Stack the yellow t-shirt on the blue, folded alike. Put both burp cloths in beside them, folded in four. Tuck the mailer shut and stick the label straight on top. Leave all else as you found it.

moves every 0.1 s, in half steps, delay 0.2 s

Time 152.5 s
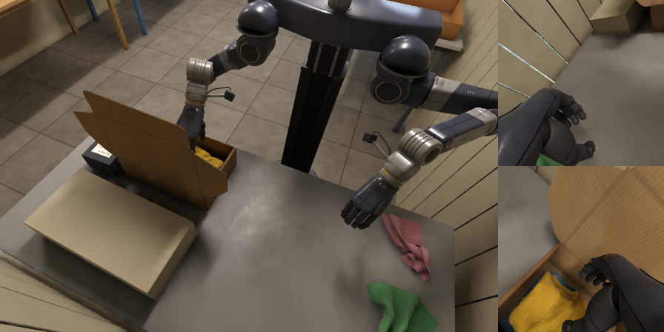C554 R467676388500600500467500406072t515503624i521590625m504590625r488591621l473589609e462669475 L583670329500600500577500564035t515478624i521427626m504428625r488427622l473425609e676616378

R531532480499508501500 L567506461500506500500
R529530483499508501500 L563508465499506499500e505516521
R518516492500506500500e508504491 L540504479
R506504500e503496500
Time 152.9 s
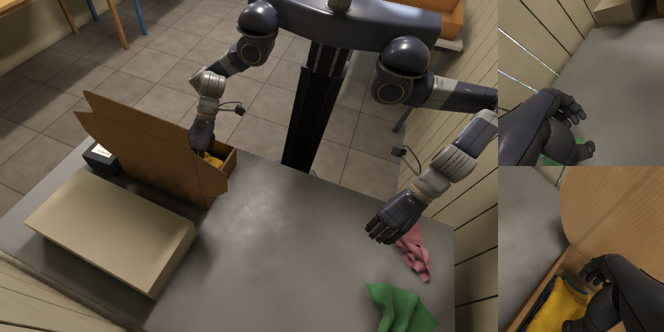C554 R474683383500600500461500408072t515503624i521590625m504590625r488591621l473589609e464675471 L598672320499600500580501560035t515478624i521427626m504428625r488427622l473425609e679621386

R499500501
hold
L499498501
hold
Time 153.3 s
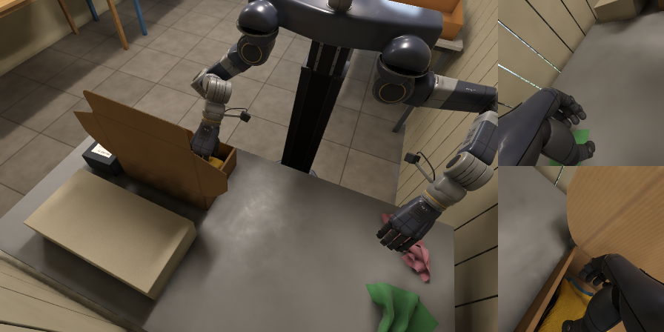C554 R475685382500600500460500409072t515503624i521590625m504590625r488591621l473589609e465674470 L601672318500600499580500560036t515478624i521427626m504428625r488427622l473425609e679621386

L499498501
hold
L497498503
hold
hold
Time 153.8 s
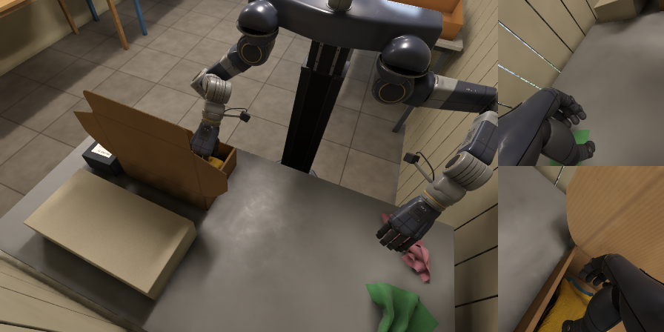C554 R475685382500600500460500409072t515503624i521590625m504590625r488591621l473589609e464674470 L601672318500600499580500560036t515478624i521427626m504428625r488427622l473425609e679620386

hold
R500516503
R500532503
R499538501
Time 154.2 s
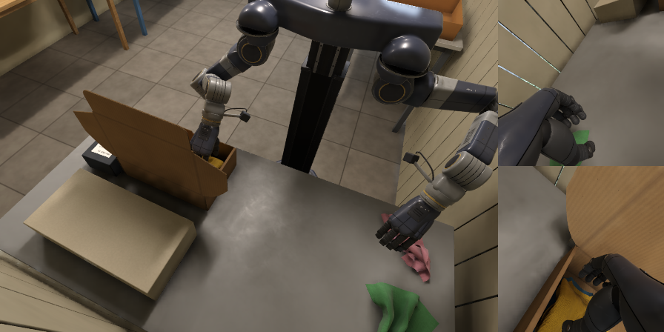C554 R475687382500600500460500409072t515503624i521590625m504590625r488591621l473589609e466675471 L601672318500600499580500560036t515478624i521427626m504428625r488427622l473425609e679620386

R499538501
R500536503
R500536503
R500530503
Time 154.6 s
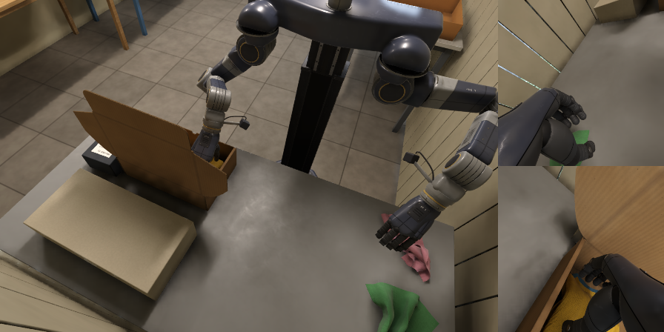C554 R475695382500600500460500409072t515503624i521590625m504590625r488591621l473589609e471676476 L601672318500600499580500560036t515478624i521427626m504428625r488427622l473425609e679620386

R500522503
R499518501e496492510
R500518500e488488511
hold
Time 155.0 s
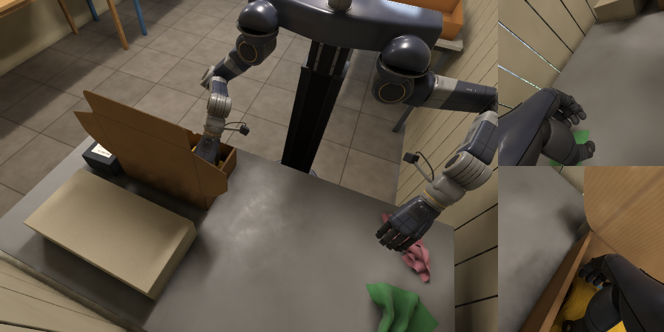C554 R475701382500600500460500408072t515503624i521590625m504590625r488591621l473589609e472676480 L601672318500600499580500560036t515478624i521427626m504428625r488427622l473425609e679620386

R500502503
R500500503
hold
hold
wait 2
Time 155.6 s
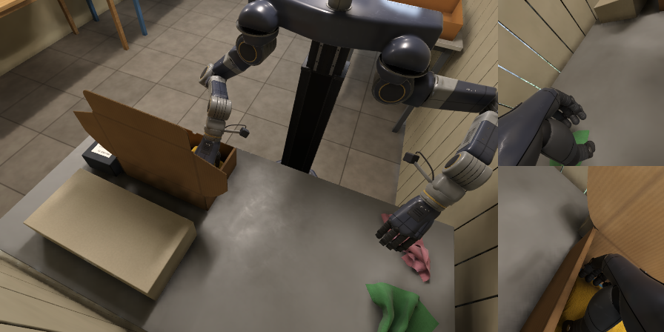C554 R475702382500600500460500409072t515503624i521590625m504590625r488591621l473589609e471675480 L601672318500600499580500560036t515478624i521427626m504428625r488427622l473425609e679620386

R500504503
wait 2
R499500501
hold
R501502501
R501502501
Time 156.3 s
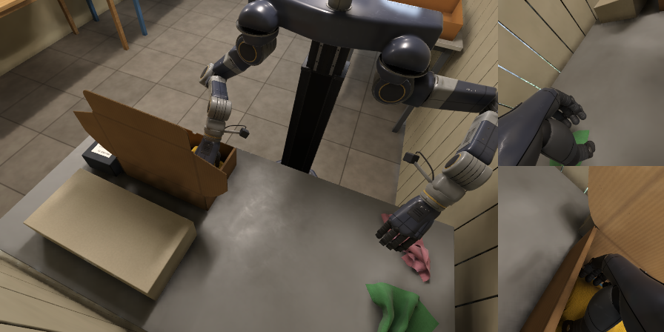C554 R475703383500600500460500409072t515503624i521590625m504590625r488591621l473589609e471675481 L601672318500600499580500560036t515478624i521427626m504428625r488427622l473425609e679620386

hold
hold
Rt500499501
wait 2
Rt500498500i500499500r500498500l499502499
Rt500503500i500497500m500498500r500494500l499498500
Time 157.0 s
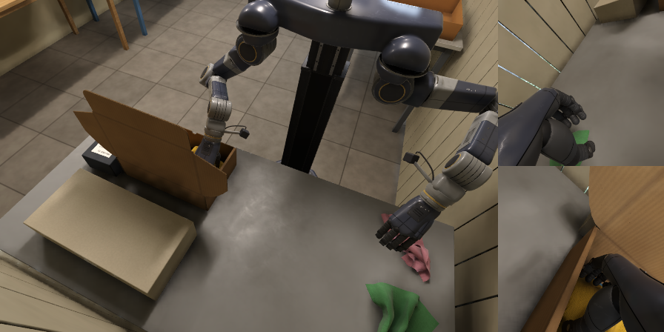C554 R475703382500600500460500409072t515503625i521590625m504590625r488591621l473589609e472675481 L601672318500600499580500560036t515478624i521427626m504428625r488427622l473425609e679620386

Rt501510500i500494500m500497500
Rt501516500i500492501m500495500l499500499
Rt501514499i500492500m500495500r500497500l499501499
Rt500507499m500495500r500494500l499498498
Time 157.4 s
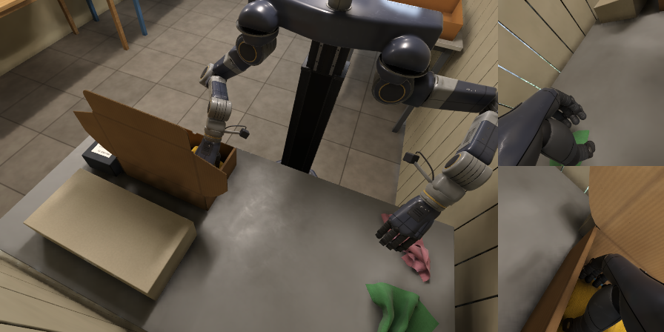C554 R475703382500600500460500409060t516511625i521584626m504587625r488585621l473583611e472675481 L601672318500600499580500560036t515478624i521427626m504428625r488427622l473425609e679620386

Rt500504499i500494499m500492500r500490500l499494498
Rt499501500i500495500m500493500r500490500l500493498
Rt499500500m500494500r500493500l500495499
Ri500497500m500496500r500495500l500496500
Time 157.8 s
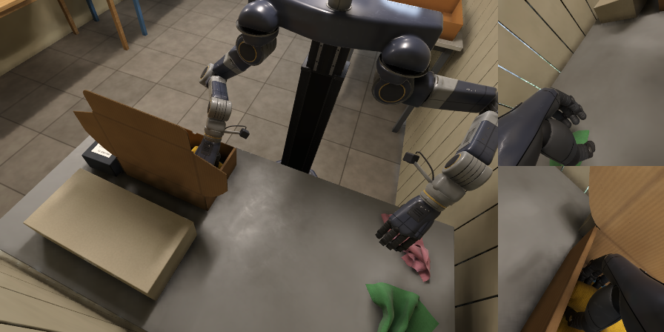C554 R475703382500600500460500408044t516518624i521576625m504579625r488576622l473577609e472675481 L601672318500600499580500560036t515478624i521427626m504428625r488427622l473425609e679620386

Rm500497500r500496500l500496500
Rr500496500l500497500
Ri500499500m500498500l500498500
Ri500499500r500498500l500498500
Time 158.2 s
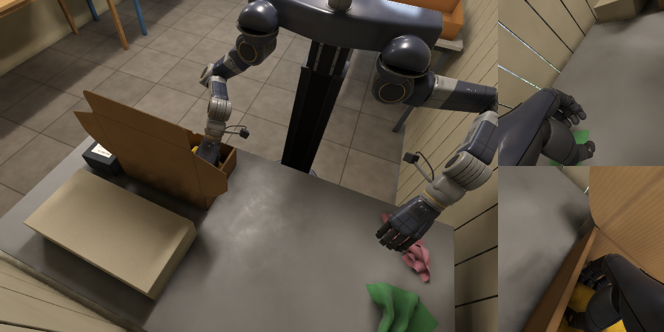C554 R475703382500600500460500408042t515518624i521574625m504575625r488570622l473572609e472675481 L601672318500600499580500560036t515478624i521427626m504428625r488427622l473425609e679620386

hold
Rt500501500i500499500m500499500r500498500
hold
Rl500499500
R499502501501500499500m500499500
R499506501505498497500
R499506501508498497500i500499500
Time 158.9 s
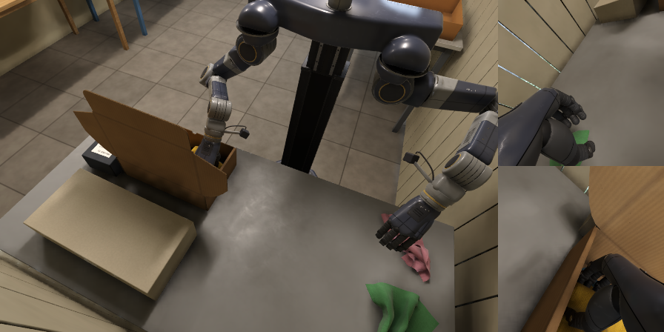C554 R475703382501600501460501408040t515518624i521572625m504573625r488568622l472569609e471675480 L601672318500600499580500560036t515478624i521427626m504428625r488427622l473425609e679620386

R497506500508500497500r500499500
R499504501505500497500t500501500
Rm500499500l500499500
R500500503
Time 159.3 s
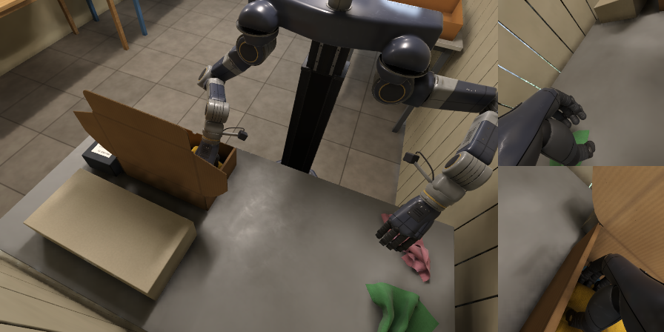C554 R475704382503600506461507408039t515518624i521572625m504572625r488567622l472569609e470675477 L601672318500600499580500560036t515478624i521427626m504428625r488427622l473425609e679620386

Rr500499500
hold
Rt500502500
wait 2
Ri500499500m500499500
Rt499497501i500504502m500504501r500504501l500505501
Rt499484502i500516503m499517502r500517502l499519500
Rt500473499i500528500m500529500r500526502l498527497
Rt500475497i500527497m500524500r500530499l499524494
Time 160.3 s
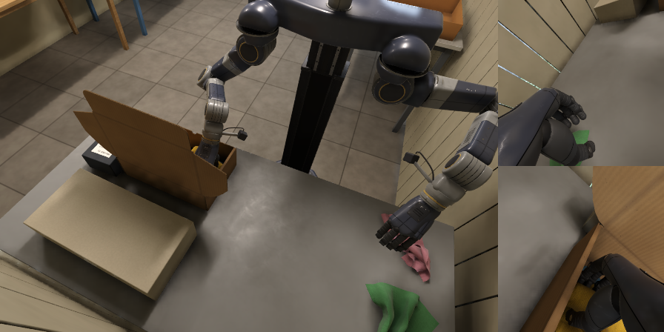C554 R475704382503600506461507408059t515509627i521583628m504583627r487578624l471582610e470675477 L601672318500600499580500560036t515478624i521427626m504428625r488427622l473425609e679620386

Rt500480495m500516498r500522497l501516494
R500500503t500487496
Rt500492497
Rl500502499
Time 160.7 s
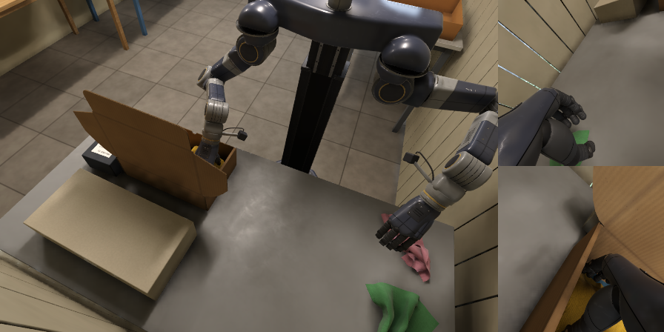C554 R475704383503600506461507408096t515485622i521605625m504605625r487605622l472603603e470675477 L601672318500600499580500560036t515478624i521427626m504428625r488427622l473425609e679620386

Rt500502501
Rt500505502
Rt500505502
Rt500504501
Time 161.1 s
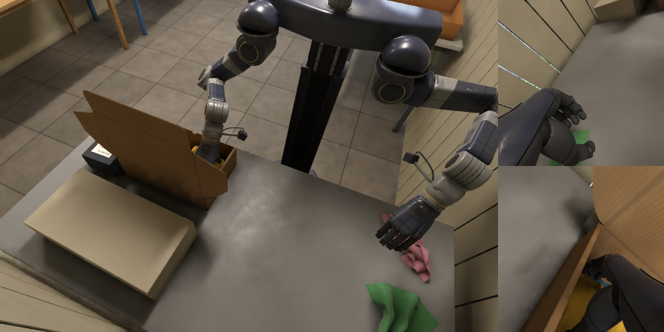C554 R475704383503600506461507408096t515486622i521605625m504605625r487605621l472604602e470675477 L601672318500600499580500560036t515478624i521427626m504428625r488427622l473425609e679620386

hold
hold
hold
hold
hold
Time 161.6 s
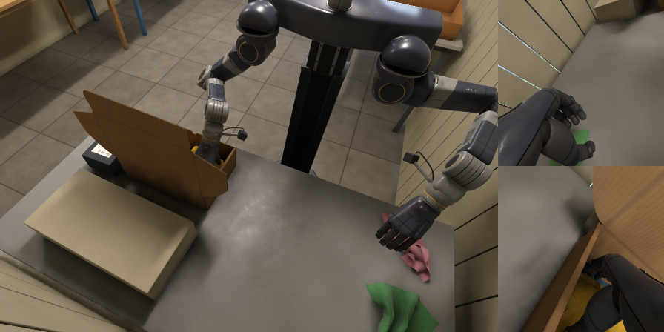C554 R475704383503600506461507408096t515489623i521605625m504605625r487605621l472604602e470675477 L601672318500600499580500560036t515478624i521427626m504428625r488427622l473425609e679620386

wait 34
R500500503
R502500504
hold
R502498504
hold
R499500504
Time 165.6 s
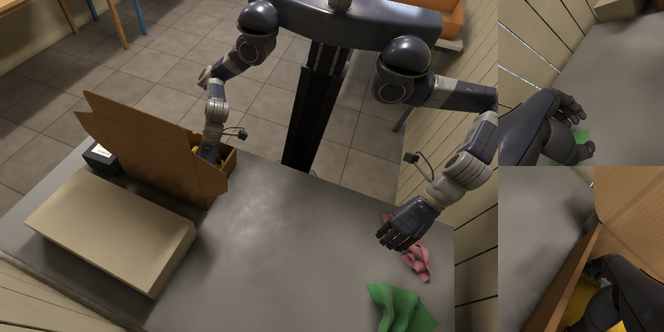C554 R475704383503600506461507408096t515489623i521605625m504605625r487605621l472604602e470675478 L601672318500600499580500560036t515478624i521427626m504428625r488427622l473425609e679620386

R499500504
R502500504
R502500504
hold
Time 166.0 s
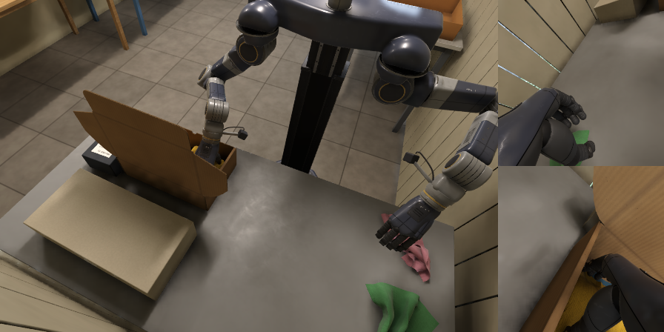C554 R476704384503600506461507408096t515489623i521605625m504605625r487605621l472604602e470675478 L601672318500600499580500560036t515478624i521427626m504428625r488427622l473425609e679620386

R500500503
hold
R500498503
hold
R500500503
Rt499500499
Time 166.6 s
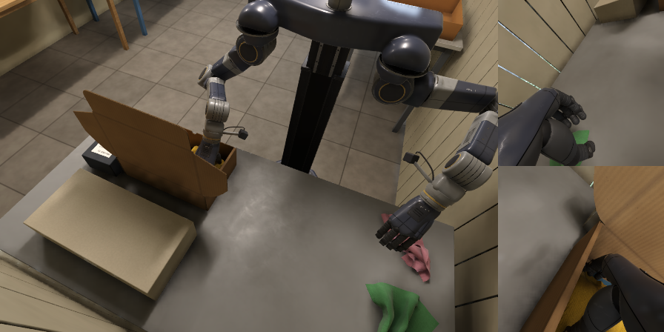C554 R476704384503600506461507408096t515489623i521605625m504605625r487605621l472604602e470675479 L601672318500600499580500560036t515478624i521427626m504428625r488427622l473425609e679620386

Rt499501499
Rt500502500
Rt500501501
R500494503t500499501
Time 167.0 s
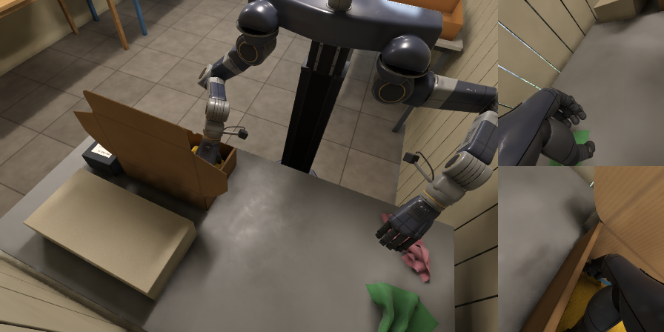C554 R476704384503600506461507408096t515490622i521605625m504605625r487605621l472604602e470675479 L601672318500600499580500560036t515478624i521427626m504428625r488427622l473425609e679620386

R500480503497502500500
R500468503496502502500
R501464501495500503500
R502462504
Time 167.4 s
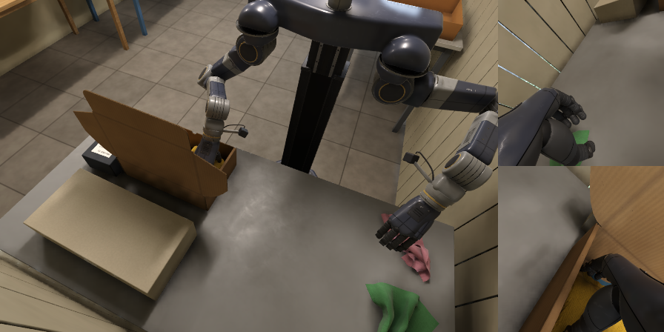C554 R476700384503600505460505409096t515489623i521605625m504605625r487605621l472604602e470675478 L601672318500600499580500560036t515478624i521427626m504428625r488427622l473425609e679620386

R500454508497500503500
R499446510
R499444510497500500500
R501444511497500500500
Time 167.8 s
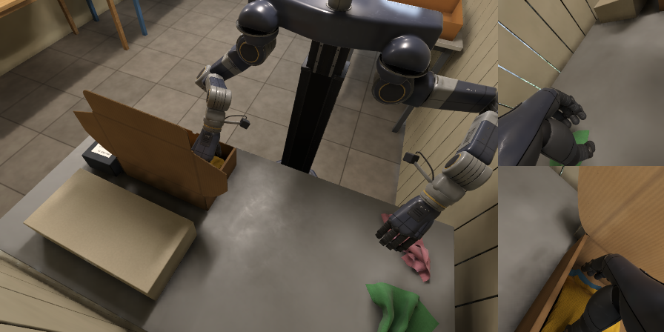C554 R476690385501600502460502409096t515489623i521605625m504605625r487605621l472604602e467674476 L601672318500600499580500560036t515478624i521427626m504428625r488427622l473425609e679620386

R499444513497500500500
R495446514497498500500
R485454519499488501500
R479460524500480500500
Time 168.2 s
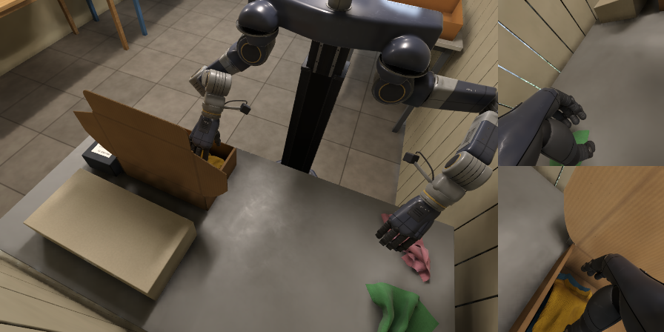C554 R475677388500600500461500408096t515489623i521605625m504605625r487605621l472604602e462671472 L601672318500600499580500560036t515478624i521427626m504428625r488427622l473425609e679620386

R473460527500478500500e486470531
R476466524500480500500
R488482513
R497494503
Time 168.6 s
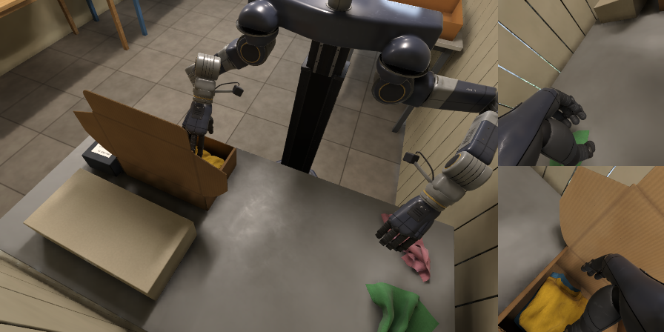C554 R470669393500600500476500403096t515489623i521605625m504605625r487605621l472604602e459665477 L601672318500600499580500560036t515478624i521427626m504428625r488427622l473425609e679620386

R500498500500500500500
hold
R503506500500502500500t500509501i500494501m500494500r500494500l501496502
R505524491504508498500t500515501i500488501m500488500r500488500l501491505
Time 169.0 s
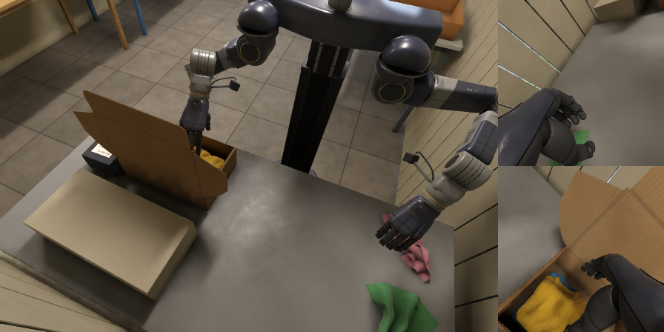C554 R470669392500600500476500403096t515489623i521604625m504605625r487605621l472604602e459665477 L601672318500600499580500560036t515478624i521427626m504428625r488427622l473425609e679620386

R510538482507512498500t500514500i500487500m500488500r500488500
R512544478508514497500t500511500i500490500m500488500r500488500l500494503
R512544478508514497500i500491500m500489500r500490500l500492503
R512544478507514498500t500505500i500495500m500495500r500495500l500491502
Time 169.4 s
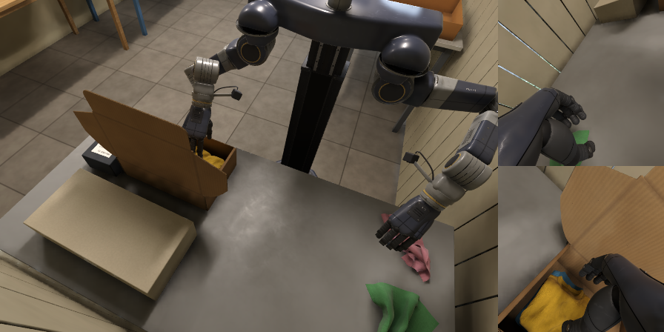C554 R472677388503600506467506406067t515507624i521589626m504589625r488589622l472594607e459668473 L601672318500600499580500560036t515478624i521427626m504428625r488427622l473425609e679620386

R509544481507514498500i500496500m500496500r500496500l500496501e497508476
R506542487507508498500t500505500i500499500m500499500r500498500l500497500e499506486
R502540491507502498500t500501500r500499500l500499500e507508493
R504538493505500497500i500499500m500499500
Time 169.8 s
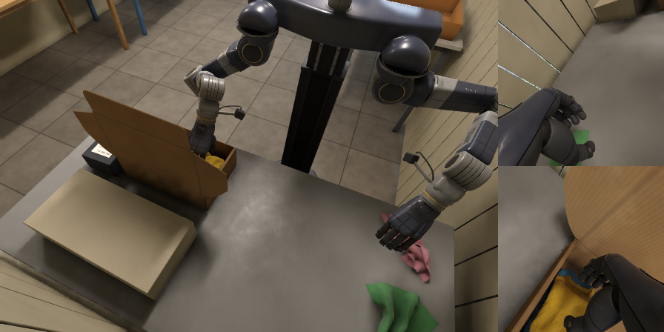C554 R474686385504599511460511409058t515511624i521584626m504584625r488584621l472587609e459670468 L601672318500600499580500560036t515478624i521427626m504428625r488427622l473425609e679621386

R504540493505500497500t500498500
R504540493507500498500t500499500
R503538494505500497500
R501530499503500497500
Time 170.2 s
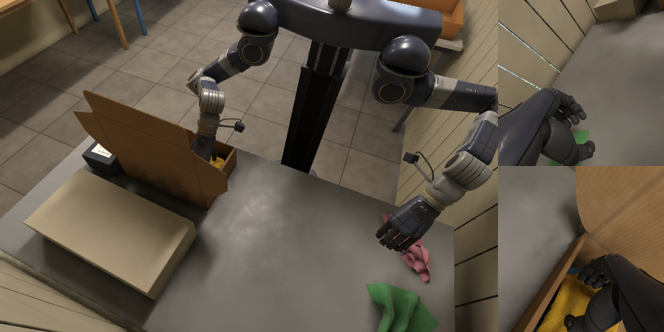C554 R474695383506599516460517410058t515511624i521583626m504583625r488584621l472586609e461672467 L601672318500600499580500560036t515478624i521427626m504428625r488427622l473425609e679620386

R501522501
R500520503
R499520501
R499520501
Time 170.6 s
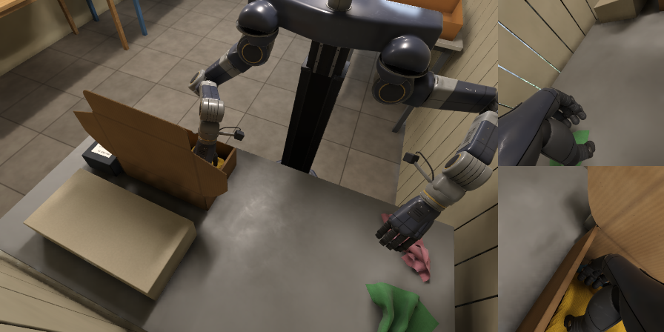C554 R475702382508598517461519410058t515511624i521583626m504583625r488584621l472586609e464674469 L601672318500600499580500560036t515478624i521427626m504428625r488427622l473425609e679620386

R499518501
R501510501
hold
Ri501502500
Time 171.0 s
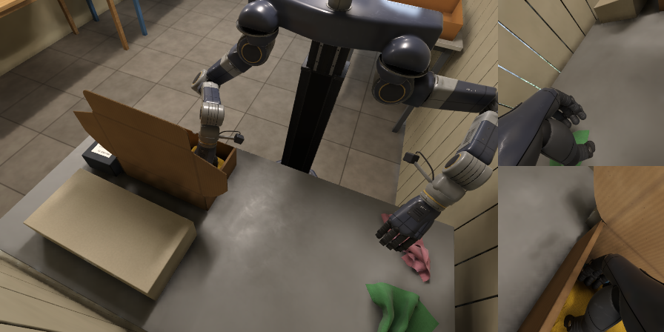C554 R475704382507598517460518410057t515511624i520582625m504582625r488584621l472586609e465675470 L601672318500600499580500560036t515478624i521427626m504428625r488427622l473425609e679620386

Rm500501500
Rm500502501
R500506503
hold
Ri501502500
hold
R500504503i500503500m500503500
hold
Rt500499500m500503501
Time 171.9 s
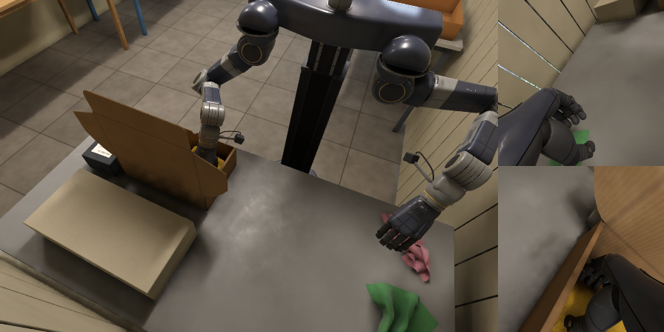C554 R475704382507598516461518410058t515510624i521584625m504583625r488584621l472586609e465675470 L601672318500600499580500560036t515478624i521427626m504428625r488427622l473425609e679620386

Rm500503501
hold
hold
Rt501500500m500503501
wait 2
Ri500501500
hold
Ri500501500
Ri500501501
Rt499500500i500500501
R500504503499500501500
R500508503490500505500m500503501
R500506506488500505500
R500502506
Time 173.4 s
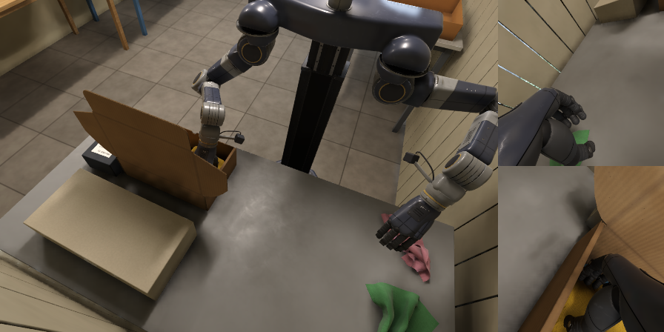C554 R475704382506599514460516409058t515510624i521583626m504584625r488584621l472586609e467675472 L601672318500600499580500560036t515478624i521427626m504428625r488427622l473425609e679620386

hold
hold
Ri500501499m500501500
Rm499500500
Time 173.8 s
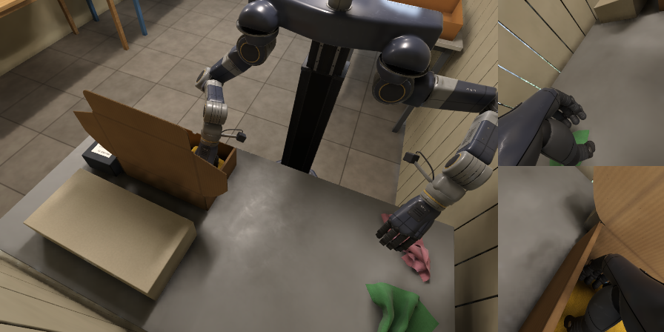C554 R475705382504599510460511409059t515510624i521583626m504585626r488584621l472586609e468675474 L601672318500600499580500560036t515478624i521427626m504428625r488427622l473425609e679620386

Rt501501501
R499502501t501491501i500511500m500510500r500509500l501504499
R499502499t501482499i500519499m500518499r500514500l500510497
R499502499t501481498m500519498r500512500
R497504497t500485498i500505500m500515499
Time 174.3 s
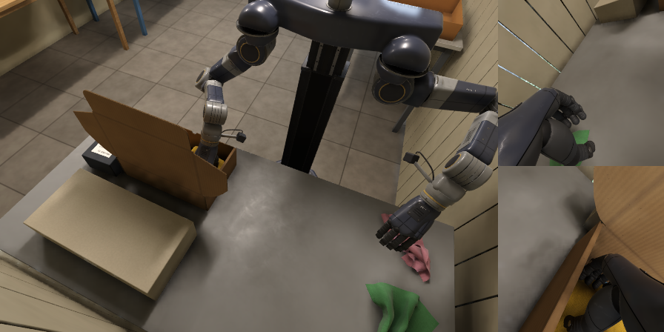C554 R475705382504599510460511409076t515502625i521595625m504592626r487593622l473591608e468675474 L601672318500600499580500560036t515478624i521427626m504428625r488427622l473425609e679620386

Ri500498501m501510499
R497502497
R497504497t499506502i500496501m500500501r500495500l500499501
R497504497t500515503i500494501m500494501
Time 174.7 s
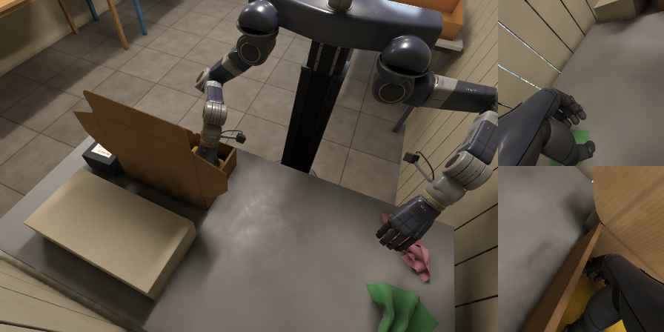C554 R474705381504599510460511409096t516488623i521600625m504602625r487598622l472596606e468676473 L601672318500600499580500560036t515478624i521427626m504428625r488427622l473425609e679620386

R497504497t500522504i500491502m500492501
R499504499t500520502i500491501
R497502500t500511501i500494501r500499500l500499500
R497504500t500503500i500497500
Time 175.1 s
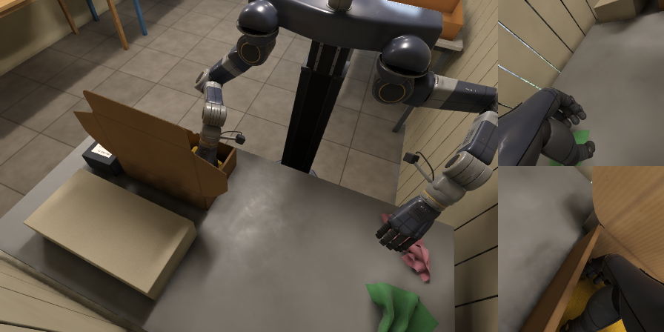C554 R474705380504599509460510409076t515504627i521594627m504597625r488594622l472595607e467676472 L601672318500600499580500560036t515478624i521427626m504428625r488427622l473425609e679620386

R499504499t500497499i500500499r500498500l500499501
R499504499t500494499i500502499m500499500
Rt500494499r500498500l500498501
Rm500499500r500497500l500497501
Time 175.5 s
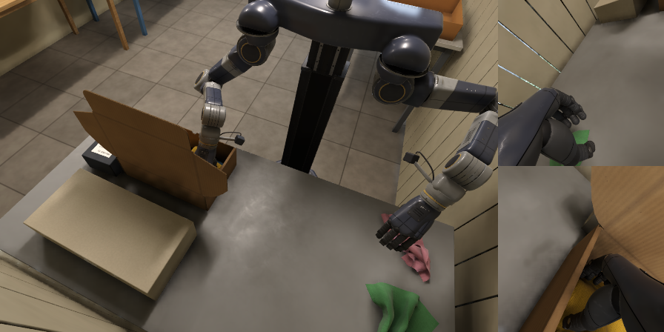C554 R473705379504599510460510409071t515506626i521590626m504594625r488592622l472593608e467676471 L601672318500600499580500560036t515478624i521427626m504428625r488427622l473425609e679620386

Rt500496499l500498501
Ri500502499
Rt500497499
Rr500499500l500499500
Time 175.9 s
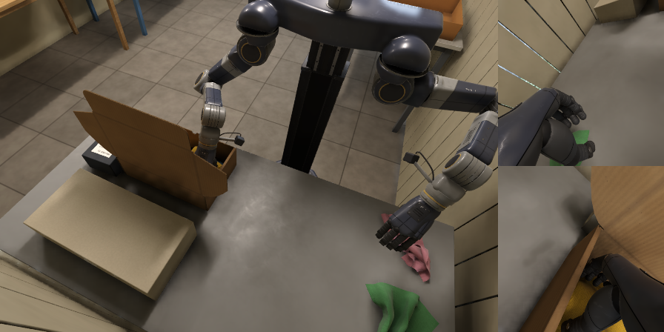C554 R473705379504599510460510409076t515501625i521592626m504593625r488589622l472591609e467676471 L601672318500600499580500560036t515478624i521427626m504428625r488427622l473425609e679620386

Ri500500501r500498500l500498500
Rt499500500i500499500m500499500
hold
hold
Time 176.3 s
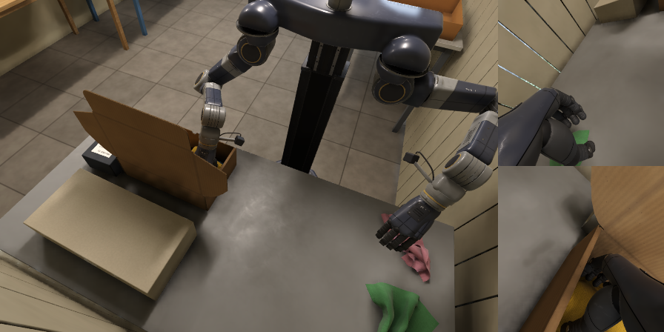C554 R473705379504599510460510409077t515500625i521592626m504593625r488587622l472589609e467676471 L601672318500600499580500560036t515478624i521427626m504428625r488427622l473425609e679620386

R500490503500500500500
R499482504
R499478504497500500500
R500474503t500497499i500505500m500504500r500510500l500508497
R500474503497500500500t500495499i500507500m500506500r500512500l500510497
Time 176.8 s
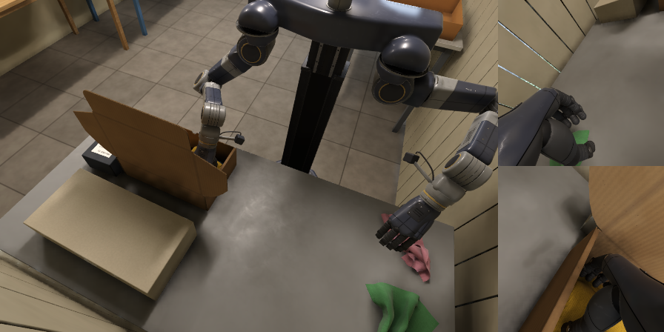C554 R473703379504599509460510409077t515500625i521592625m504592625r488587622l472589609e466675471 L601672318500600499580500560036t515478624i521427626m504428625r488427622l473425609e679620386

R500472503t500496500i500505500r500509500
R500460508496500502500
R501446517495500503500
R500440521495500503500
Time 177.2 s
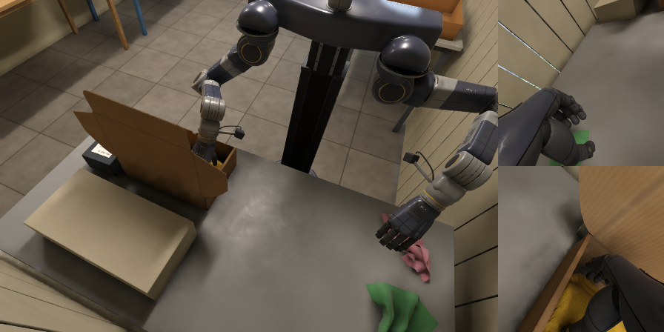C554 R473695380503600507460507409088t514495624i521598625m504598625r488599622l472599605e465674470 L601672318500600499580500560036t515478624i521427626m504428625r488427622l473425609e679620386

R500440521496500502500
R501440520496500502500e476482494
R500442521495498503500e477478498
R493450526496490502500e482478514
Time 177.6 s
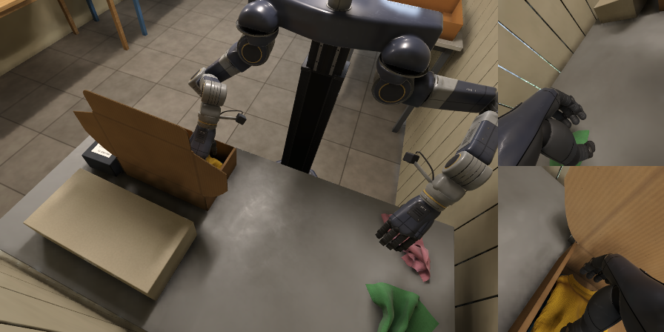C554 R473683383501600503460503408087t515496624i521598625m504598625r488599622l472599605e461671469 L601672318500600499580500560036t515478624i521427626m504428625r488427622l473425609e679620386

R488458532499482499500
R483460533501478499500
R483464531500480500500
R490478520500488500500
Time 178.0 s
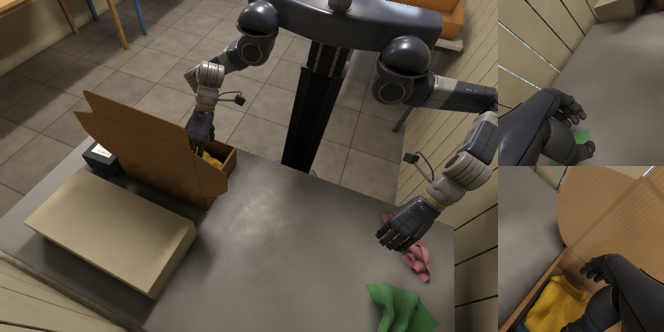C554 R471672389501600501469501405087t515496625i521598625m504598625r488599622l472599605e458666474 L601672318500600499580500560036t515478624i521427626m504428625r488427622l473425609e679621386

hold
hold
R500500500500500500500
R500502500t500504500i500495500m500495501r500497500l500499500
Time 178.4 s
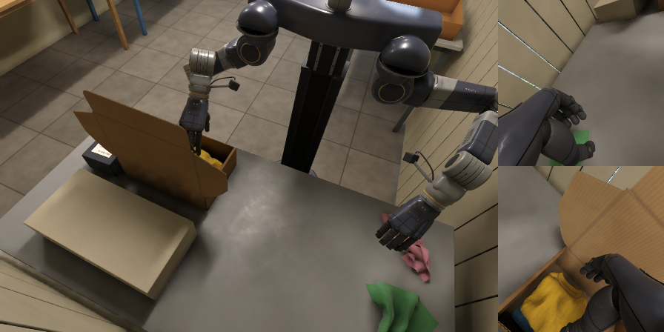C554 R469668392500600501476501403087t515496625i521598625m504598625r488599622l472599605e458665476 L601672318500600499580500560036t515478624i521427626m504428625r488427622l473425609e679621386

R503508497500504500500t500511500i500487500m500487501r500489500l500493503
R505516491500508500500t500511500i500488500m500488500r500489500l500494503
R506520487500508500500t500510500i500488500m500488500r500489500l500489503
R508520485499508501500t500510500i500488500m500488500r500489500l500484502
